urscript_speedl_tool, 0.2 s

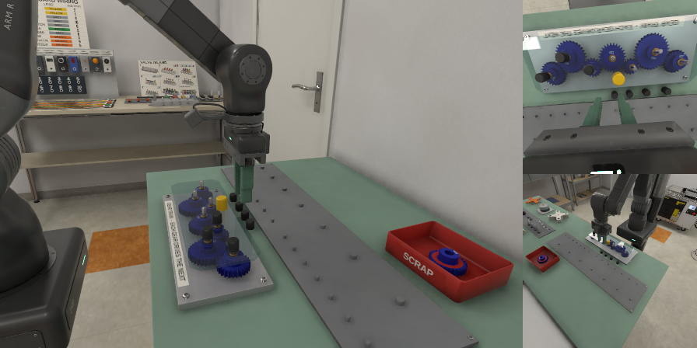R -28 247 552, 0 100 0, -33 0 94, 29. Base. Camera 323, 1 35 93, 100 -3 0

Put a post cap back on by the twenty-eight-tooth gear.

speedl(in_tool([-0.063, 0.035, 0.136, 0.00, 0.00, 0.00]), a=5)
rq_move(188)
set_base([0.000, 0.000, 0.00])
